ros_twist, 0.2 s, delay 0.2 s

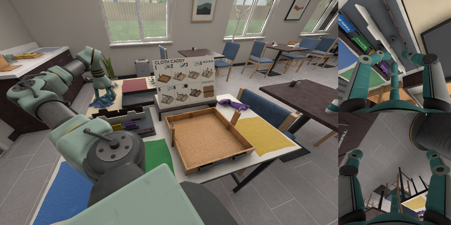R 335 -406 241, 0 0 -100, 0 100 0, 142, tips 0 -82 147, 71 41 147, -71 41 147. L 64 750 168, -1 -1 -100, 27 96 -1, 25, tips 0 26 145, 15 -9 144, -15 -9 144. Base. Head 58 40. Camera 67 73 551, 40 65 -64, 85 -53 0

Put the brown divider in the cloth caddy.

right_twist: {linear: {x: 0.000, y: 0.000, z: 0.000}, angular: {x: 0.00, y: 0.00, z: 0.00}}
right_gripper: {position: 0.142}
right_thumb: {thumb_x: 0.000, thumb_y: 0.000, thumb_z: 0.000}
right_index: {index_x: 0.000, index_y: 0.000, index_z: 0.000}
right_middle: {middle_x: 0.000, middle_y: 0.000, middle_z: 0.000}
left_twist: {linear: {x: 0.005, y: 0.053, z: -0.059}, angular: {x: 0.00, y: 0.00, z: 0.00}}
left_gripper: {position: 0.036}
left_thumb: {thumb_x: 0.000, thumb_y: 0.017, thumb_z: 0.012}
left_index: {index_x: 0.036, index_y: -0.021, index_z: 0.016}
left_middle: {middle_x: -0.033, middle_y: -0.020, middle_z: 0.016}
cmd_vel: {linear: {x: 0.000, y: 0.000}, angular: {z: 0.00}}
head: {pan: 0.00, tilt: 0.00}
